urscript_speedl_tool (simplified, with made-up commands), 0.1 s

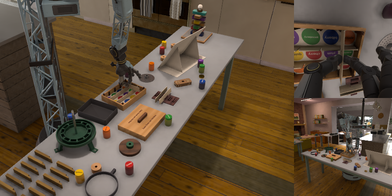R -117 1120 1695, 18 98 12, 57 -20 80, 0, tips 0 -12 175, 30 94 177, 0 7 177, -30 95 176. Base. Camera 1194, 1 59 81, 100 -1 0

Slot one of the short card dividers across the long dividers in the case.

speedl(in_tool([-0.007, -0.006, 0.034, 0.01, 0.18, 0.03]), a=5)
rq_move(255)
set_thumb([0.000, 0.000, 0.000])
set_index([0.000, 0.000, 0.000])
set_middle([0.000, 0.000, 0.000])
set_ring([0.000, 0.000, 0.000])
set_base([0.000, 0.000, 0.00])
